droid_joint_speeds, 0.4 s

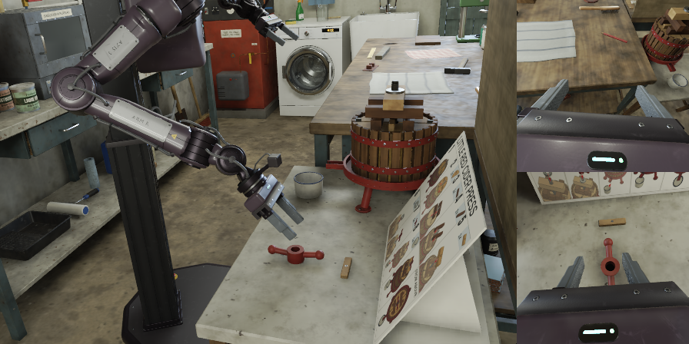R joints -59 12 22 117 -2 -25 -143, 255 -451 82, 58 -33 -74, -49 -87 0, 62. L joints 3 123 -41 116 15 26 -89, 482 371 378, 63 -53 -57, -64 -76 0, 110. Torso joints 778. Base. Camera 26 -1342 624, 16 90 -40, 98 -21 -7

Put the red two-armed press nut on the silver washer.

[-0.01, 0.00, -0.02, -0.14, 0.02, 0.15, -0.01, 0.44, 0.00, 0.00, 0.00, 0.00, 0.00, 0.00, 0.00, 0.00, 0.000, 0.000, 0.000, 0.000]
